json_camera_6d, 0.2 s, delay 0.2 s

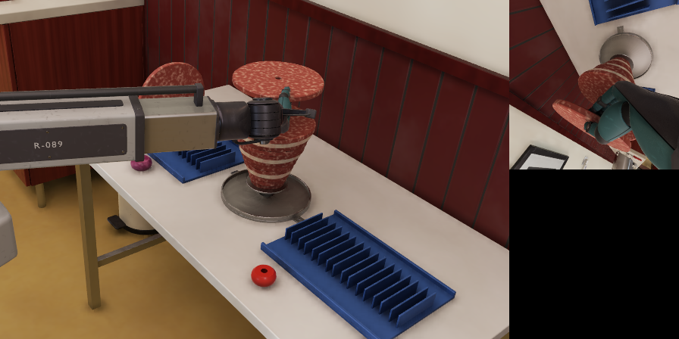R 72 -165 1363, 21 -73 66, -1 67 74, 9, tips 15 34 123, 22 58 122, 6 58 122, -13 58 119, -27 64 107. Base. Camera 886, 7 -85 -52
{"arm": {"position": [0.072, -0.165, 1.363], "rotation": [0.977, 0.167, -0.131, -0.015, 0.668, 0.744], "gripper": 0.009, "thumb": [0.015, 0.034, 0.123], "index": [0.022, 0.058, 0.122], "middle": [0.006, 0.058, 0.122], "ring": [-0.013, 0.058, 0.119], "little": [-0.027, 0.064, 0.107]}, "base": [0.000, 0.000, 0.000]}

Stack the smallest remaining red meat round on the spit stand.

{"arm": {"position": [0.070, -0.143, 1.377], "rotation": [0.976, 0.175, -0.127, -0.028, 0.687, 0.726], "gripper": 0.000, "thumb": [0.018, 0.070, 0.102], "index": [0.020, 0.044, 0.117], "middle": [0.005, 0.046, 0.117], "ring": [-0.012, 0.054, 0.118], "little": [-0.028, 0.063, 0.107]}, "base": [0.000, 0.000, 0.000]}
